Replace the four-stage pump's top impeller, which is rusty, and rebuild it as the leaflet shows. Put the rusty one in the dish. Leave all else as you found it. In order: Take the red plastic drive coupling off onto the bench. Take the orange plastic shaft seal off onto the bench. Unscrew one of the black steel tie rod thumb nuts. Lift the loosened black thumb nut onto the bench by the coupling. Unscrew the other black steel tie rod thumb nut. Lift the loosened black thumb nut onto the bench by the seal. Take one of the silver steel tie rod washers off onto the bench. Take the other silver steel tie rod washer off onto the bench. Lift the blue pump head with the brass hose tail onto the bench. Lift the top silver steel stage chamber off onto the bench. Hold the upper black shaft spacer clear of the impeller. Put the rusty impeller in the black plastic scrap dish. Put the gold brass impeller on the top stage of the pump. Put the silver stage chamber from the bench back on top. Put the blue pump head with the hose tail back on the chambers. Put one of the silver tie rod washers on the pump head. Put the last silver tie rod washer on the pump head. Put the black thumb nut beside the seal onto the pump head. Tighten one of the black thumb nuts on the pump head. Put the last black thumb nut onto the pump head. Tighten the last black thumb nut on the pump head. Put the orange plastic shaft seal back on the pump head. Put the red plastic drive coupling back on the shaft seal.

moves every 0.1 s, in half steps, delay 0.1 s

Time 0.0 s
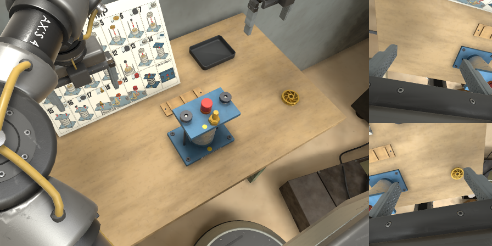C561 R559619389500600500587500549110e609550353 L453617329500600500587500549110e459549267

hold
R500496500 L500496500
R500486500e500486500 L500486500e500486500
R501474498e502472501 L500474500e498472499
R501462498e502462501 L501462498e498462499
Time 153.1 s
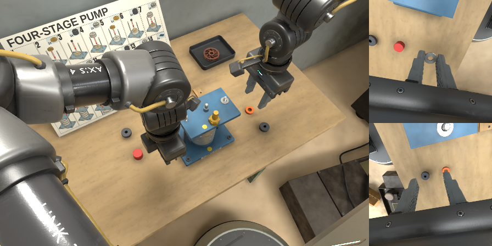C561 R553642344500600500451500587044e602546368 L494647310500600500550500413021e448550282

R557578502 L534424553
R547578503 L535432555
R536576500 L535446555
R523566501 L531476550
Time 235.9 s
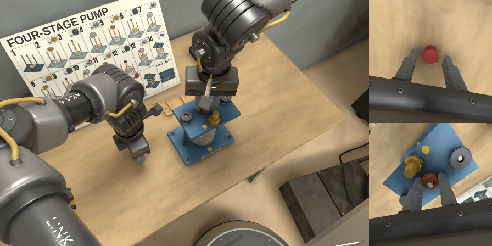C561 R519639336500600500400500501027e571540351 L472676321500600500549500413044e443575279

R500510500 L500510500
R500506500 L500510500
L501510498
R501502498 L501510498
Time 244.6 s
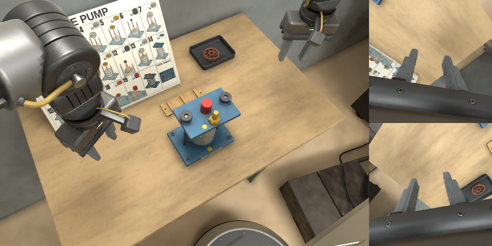C561 R575628368500600500400500501044e631531366 L462628304500600500449500414044e432538255

hold
hold
hold
hold
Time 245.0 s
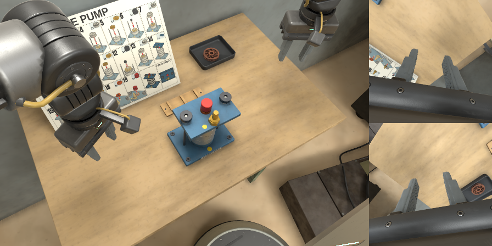C561 R575628368500600500400500501044e631531366 L462628304500600500449500414044e432538255

hold
hold
hold
hold
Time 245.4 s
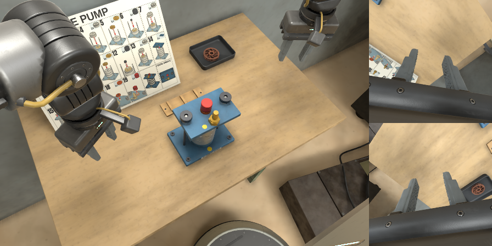C561 R575628368500600500400500501044e631531366 L462628304500600500449500414044e432538255

hold
hold
hold
hold
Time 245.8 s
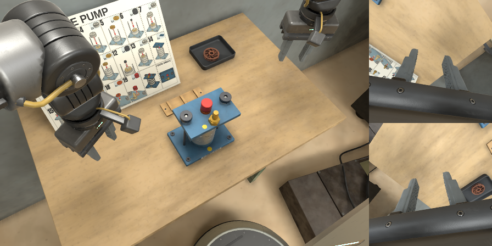C561 R575628368500600500400500501044e631531366 L462628304500600500449500414044e432538255

done
